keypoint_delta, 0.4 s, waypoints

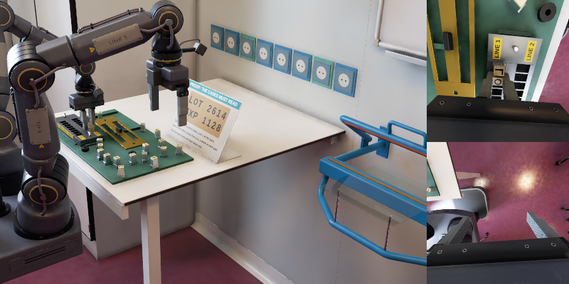R -100 481 1240, 0 100 0, 60 0 -80, 110. L -431 769 1849, 0 100 0, -80 0 -60, 17. Base. Camera 818, 1 41 91, 100 -1 0

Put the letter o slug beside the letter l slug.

R500500500500500500500500500 L500501499491499494509499507 B500500500
